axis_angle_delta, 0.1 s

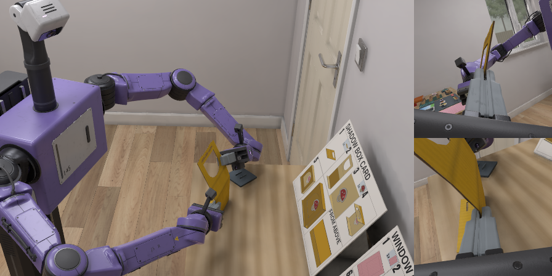R 527 93 872, 3 93 -37, 100 -3 0, 1. L 505 210 958, -21 -91 36, -89 3 -46, 2. Base. Camera 852 -956 1863, -27 78 -56, 94 33 2

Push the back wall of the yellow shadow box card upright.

right position: 0.1 0.0 -0.1; rotation: -0.07 0.96 -0.25 0.5; gripper: 0.0
left position: -1.1 0.1 -0.7; rotation: -0.01 -1.00 0.00 13.4; gripper: 0.0
base: 0.0 0.0 0.0
